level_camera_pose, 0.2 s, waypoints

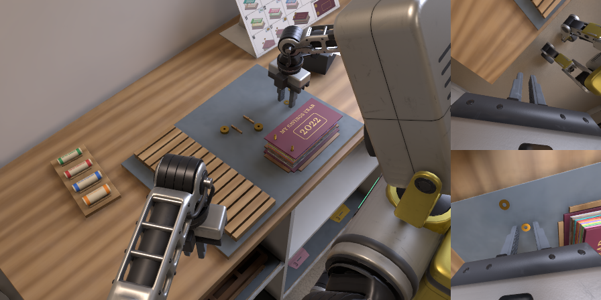R 138 925 952, 0 100 0, 71 0 -70, 30. L -84 706 365, -1 100 0, 98 0 -22, 14. Base. Camera 956, -3 77 64, 100 5 0
R534731488500600500571500430030 L479676341499600500598500478014 B500500500

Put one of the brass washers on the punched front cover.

R534731488499600500572501430012 L479676341500600500598500478014
